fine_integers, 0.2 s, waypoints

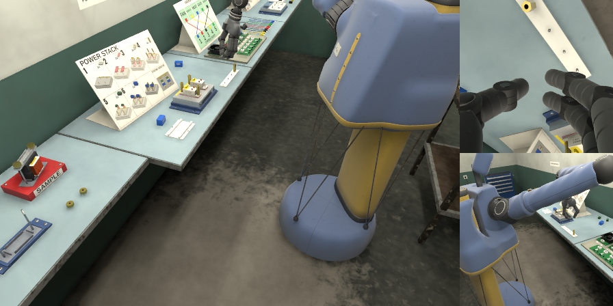R 596 -367 956, 25 -5 -97, -37 92 -14, 18, tips 0 -21 176, 15 19 178, -15 19 178. Base. Camera 751 1184 1579, -10 -77 -63, -99 11 3
59609,-36662,95557,-5699,28408,-1466,1756,0,-2075,17619,1517,1949,17781,-1517,1912,17764,0,0,0

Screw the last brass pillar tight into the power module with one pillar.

56954,-39084,94479,-10754,28163,-1304,1767,0,-2057,17622,1517,1938,17786,-1517,1924,17758,-1,-2,0
